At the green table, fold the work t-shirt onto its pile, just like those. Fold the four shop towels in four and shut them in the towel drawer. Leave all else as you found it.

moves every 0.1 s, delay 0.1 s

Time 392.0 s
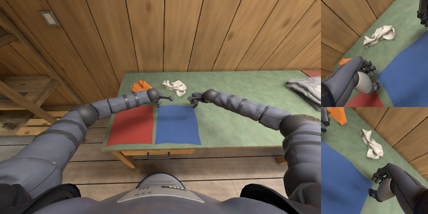C552 R557650375500600500489500599024t515527624i521566625m504566625r488567622l472569609e610579292 L497651376500600500482500402024t515472624i521434625m504434625r488433622l473431609e425587310 E500552

R499523501 L502523501
R499516500 L500516500
R500508499 L499508499
L499503499500499500500
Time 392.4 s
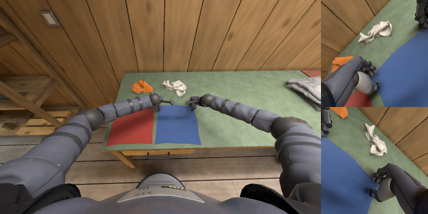C551 R557657376500600500489500599024t515527624i521566625m504566625r488567622l472569609e608582292 L498657377500600500482500402024t515472624i521434625m504434625r488433622l473431609e428591309 E500552

hold
Lt501501500
Rt500503500i500496500m500496500r500496500l500495500 Lt501496500i500504500m500504500r500505500l500504500
R500502499t500504500i500495500m500495500r500495500e500498501 L499503499t501495500i500505500m500505500r500506500l500505500
R501502497i500495500m500495500r500495500l500494500e501497501 L499502497i500505500m500505500r500506500
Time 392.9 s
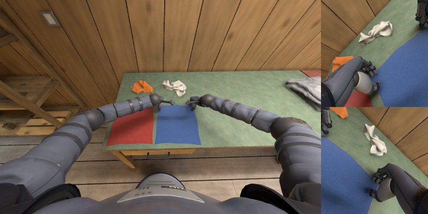C551 R557657376500600500489500599023t515528624i521566625m504566625r488566622l472568610e608582292 L498657377500600501483501401023t515472624i521434625m504434625r488434622l472432609e428591309 E500552

R501502497t500504500i500495500m500495500r500495500l500494500 L499502496t500495500i500505500m500505500r500506500l500505500
R501502496t500504500i500495500m500495500r500495500l500494500 L498502496t500496500i500505500m500505500r500506500l500504500
R501502496t500504500i500495500m500495500r500495500l500494500 L498502496t500496500i500506500m500505500r500506500l500504500
R501502496t500504500i500494500m500495500r500495500l500494500 L498503496t500496500i500506500m500505500r500506500l500505500
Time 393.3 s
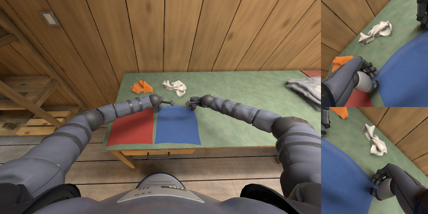C551 R557657375500600501489499599010t515533624i521559626m504559625r488558622l472559610e609582292 L498657376500600501483501401009t515465624i521441626m504441626r488443622l472439609e427591308 E500552

R502502496t500504500i500494500m500495500r500495500l500494500 L498503496t500496500i500507500m500505500r500506500
R502502496t500505500i500494500m500495500r500495500l501494500 L498503496t500496500i500507499m500506500r500506499l500505500
R502503496t500505500i500493499m500494500r500495500l501494500 Lt500495500i500508499m500506500r500506499l500505500
Rt500505500i500492498m500494499r500495500 Lt500495500i500508498m500506500l500505500
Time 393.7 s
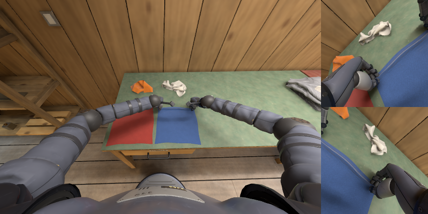C551 R557657374499600501489499599002t515537624i521554626m504554626r488553622l472553610e610582291 L498657375500600501483501401002t515462625i521445627m504446626r488449622l472444609e426592308 E500552

Rt500505500m500494499r500495500 Lt500497499i499504499m500502499l500506500
Rt500504499i499496499m500498499 Lt501484494i498512496m500506497
Rt501517494i498489496m500495497 Lt502471487i497518492m501509495
Rt503529487i497482492m501491495 Lt504464482i497522490m501511495l501501500
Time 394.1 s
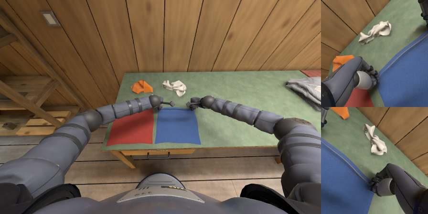C551 R557657373499600501489499599000t515538626i522552626m504551626r488547622l473549610e610582291 L498657375500600501483501401000t516461625i521448626m504450626r488453621l472450609e426592308 E500552

Rt504537481i497478489m501489494
Ri497478490 Lm500509495
Ri495479490
Lt505467483
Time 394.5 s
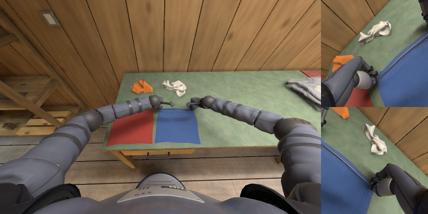C551 R557657373499600501489499599000t515541624i522551626m503548625r488547622l473549610e610582291 L498657374500600501483501401000t514458624i523450625m503452625r488453621l473451609e426592308 E500552

hold
R501502499 L498502499i496520490
R501498497 L498498497m503509495e496496501
R501493495501500499500 L498493495500500500500e493495501
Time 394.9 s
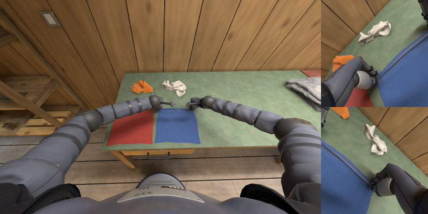C551 R557657373499600500489500599000t515541624i522551626m503548625r488547622l473549610e610581291 L498657374500600501483501401000t514457624i522450626m502452625r488453621l473451609e426592308 E500552

R501487492502500499500 L499486491502500500500t505467483e490495500
R500482488503501500500 L499481488503500500500
R499480486503500500500 L500479486504500500500
R499481485503500500500 L500480486504500500500
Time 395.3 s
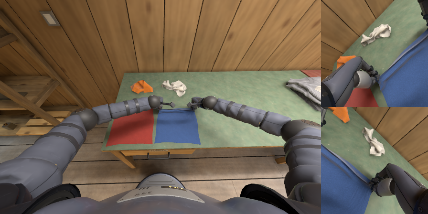C552 R557652369500600504490496599000t514541624i522551626m503548625r488547622l473549610e613580288 L498652370500600503483503402000t515456624i523449626m506450626r488453621l473451609e422590308 E500552

R499482486504500500500 L500482486504500500500
R499484486505500500500 L499484486504500500500
R499490491 L500490490
R500496497 L500497496501500500500
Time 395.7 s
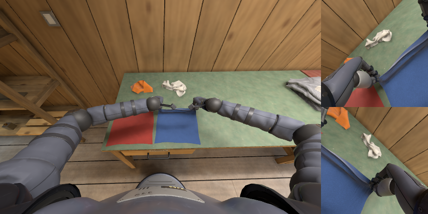C551 R557644363500599510489490599000t514541624i522551626m503548625r488547622l473549610e619578283 L498644364501600510483510402000t515456624i523449626m506450626r488453621l473451609e417589306 E500552

hold
hold
hold
hold
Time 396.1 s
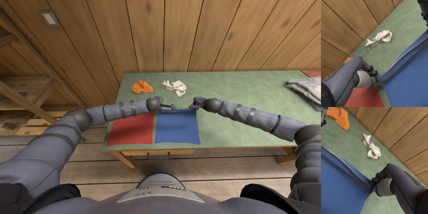C552 R557644363500600510489490599000t514541624i522551626m503548625r488547622l473549610e619578282 L498644364501600510483510402000t515456624i523449626m506450626r488453621l473451609e417589306 E500552

R500493492503500500500 L500493492503500500500
R499487485506500500500 L499487486505500500500
R499485481507500500500 L499485481507500500500e490499497
R499486480507500499500 L499486479508500500500
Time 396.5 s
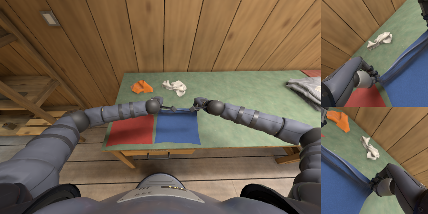C552 R556641359500599515489485598000t514541624i522551626m503548625r488547622l473549610e621577279 L497640360501599515483515403000t515456624i522449626m506450626r488453621l473451609e415590305 E500552

R500488479507500499500 L499487479508500500500
R500490479508500500500 L499489479507500500500
R500492478508500500500 L499491478507500500500
R500493478508500500500e508497485 L499493477508500500500
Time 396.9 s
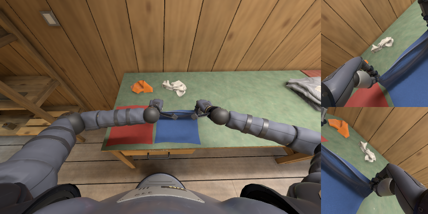C552 R556635351501596526489474596000t514541624i522551626m503548625r488547622l473549610e625576272 L497635352501597526483526405000t515456624i522450626m506451626r488453621l473451609e412590303 E500552

R499495477508500500500 L500495477508500499500
R499498477508500500500 L499499477508500500500e497507494
R499503477508500499500 L499503477508500500500m499511494e499508493
R499507477508500499500 L499507477508500500500e499511491
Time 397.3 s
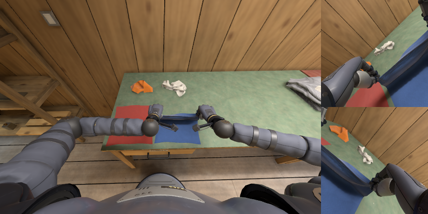C552 R556634340501592539489461592000t514542624i522551626m503548625r488547622l473549610e628576264 L497633341502592539483539409000t514456624i522450626m507450626r488453621l473451609e410594300 E500552

R499510478507500500500 L499510478508500500500e500513490
R499511479507500500500 L499512479507500500500e501513490
R500513480507500500500 L499513479507500500500e501513490
R500514480507500500500 L499514480507500500500
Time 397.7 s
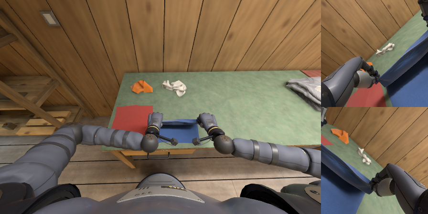C552 R556637333501588548489453587000t514541624i522551626m503548625r488547622l473549610e629579260 L496637334502588547483547413000t514456624i523449626m508449626r488453621l473451609e410599297 E500552

R500515481507500500500 L500515481506500500500
R499515482506500499500t505533483 L499515481506500500500
R499516483506500499500 L499516482506500500500
R499517484506500500500 L499517483506500500500
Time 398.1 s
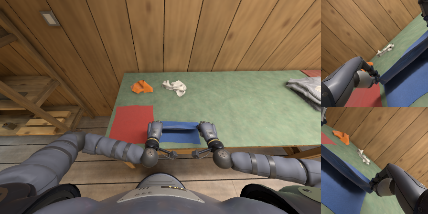C552 R555643325502583556489445583000t514542624i522551626m503548625r488547622l473549610e628583256 L496643326502583556483555418000t514456624i523449626m508449626r488453621l473451609e411604292 E500552

R500518484505500500500 L499518485505500500500e504510491
R500518485504500500500 L499518486504500500500e505509492
R499517488504500500500 L499518488504500500500e504509492
R499515490503500500500 L500516489503500500500e504508492
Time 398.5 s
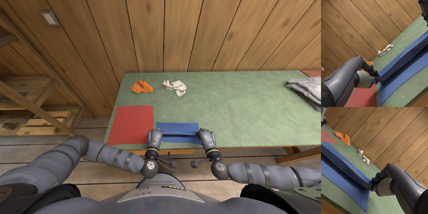C552 R555652318502578562489438578000t514542624i522551626m503548625r488547622l473549610e626589253 L496651319502578562484562423000t514456624i523449626m508449626r488453621l473451609e413610287 E500552

R500511493502500500500 L500512492502500500500e503506494
R500508495 L500508495e502504496
R500505497501500500500 L500505497501500500500e501502498
hold
